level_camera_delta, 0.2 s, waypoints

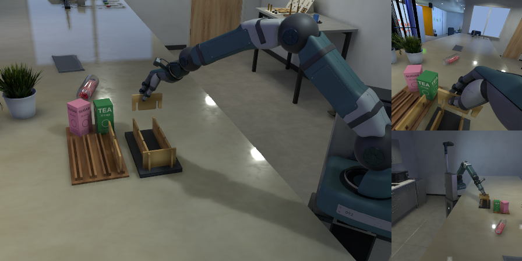R -149 546 1227, -52 84 -16, -30 -1 95, 2, tips 15 39 125, 24 55 125, 7 56 126. Base. Camera 1712, 2 48 88, 100 -5 0

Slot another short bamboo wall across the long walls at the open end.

R491523500500499500498t502509497i499496498m500496498 B500500500
